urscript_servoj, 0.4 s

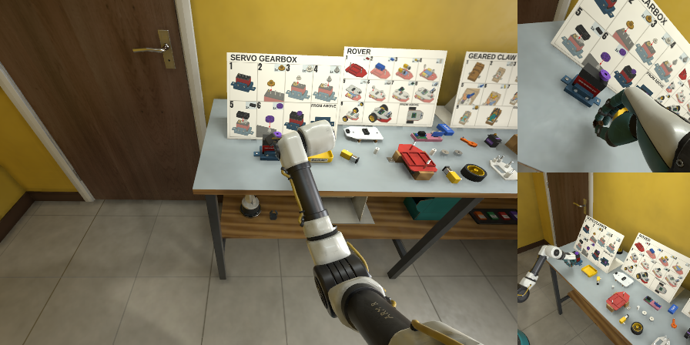R joints 37 16 93 1 -81 18, 615 -369 852, 12 -4 -99, 93 -35 13, 4, tips 15 35 124, 24 55 126, 7 55 125, -10 41 62, -21 40 56. Torso joints 253. Base. Head -22 38. Camera 129 -35 1353, 65 -29 -70, -37 -93 4
servoj([0.6389, 0.2798, 1.6304, 0.0240, -1.4140, 0.3213])
rq_move(243)
set_thumb([0.015, 0.035, 0.124])
set_index([0.024, 0.055, 0.126])
set_middle([0.007, 0.055, 0.125])
set_ring([-0.010, 0.041, 0.062])
set_little([-0.021, 0.040, 0.056])
set_torso([0.253])
set_base([0.000, 0.000, 0.0000])
set_head([-0.3849, 0.6643])

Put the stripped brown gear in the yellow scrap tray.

servoj([0.6403, 0.4506, 1.5039, 0.1685, -1.1537, 0.3291])
rq_move(255)
set_thumb([0.015, 0.039, 0.123])
set_index([0.024, 0.051, 0.125])
set_middle([0.006, 0.054, 0.124])
set_base([0.000, 0.000, -0.0001])
